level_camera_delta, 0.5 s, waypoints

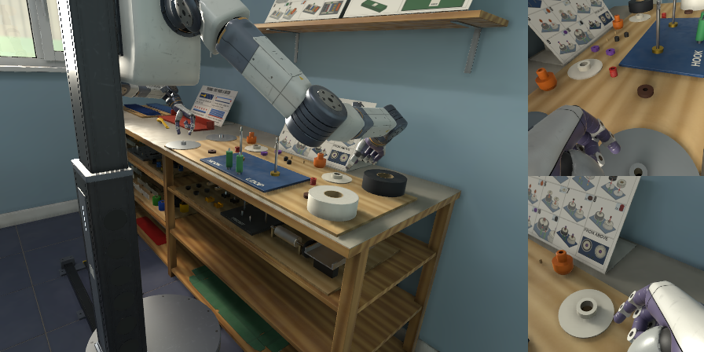R 308 303 1032, -43 87 27, 54 1 84, 36, tips 15 12 124, 15 81 125, 6 44 74, -10 40 66, -21 40 59. L -353 340 1521, -3 90 -44, -100 0 8, 22, tips 15 -21 124, 15 -72 125, 6 -44 74, -10 -40 66, -22 -39 60. Base. Camera 1208, 2 33 94, 100 -5 0

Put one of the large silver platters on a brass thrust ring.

R598502470501532501499t500501500i500500500m499500500r500500499l500500500 L500500500500500500501t500500500i500500500m500500500r500500500l500500500 B500500500
